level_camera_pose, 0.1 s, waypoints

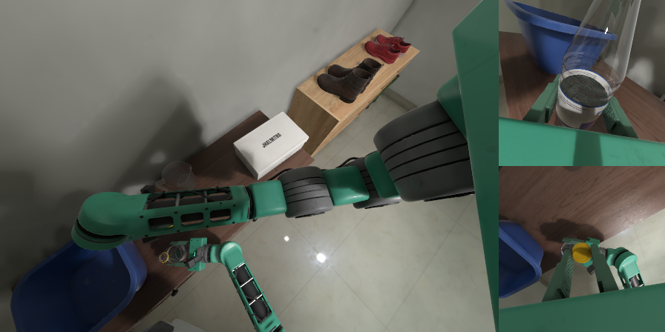R -250 551 18, -1 100 0, 92 1 40, 30. L -312 744 -84, -99 17 -2, -2 0 100, 60. Base. Camera 828, 0 93 36, 100 0 0
R437638255499600500592501540030 L422686229401517498498500600060 B500500500

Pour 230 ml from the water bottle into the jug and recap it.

R444638273500600500597500525022 L422686229401517498498500600056
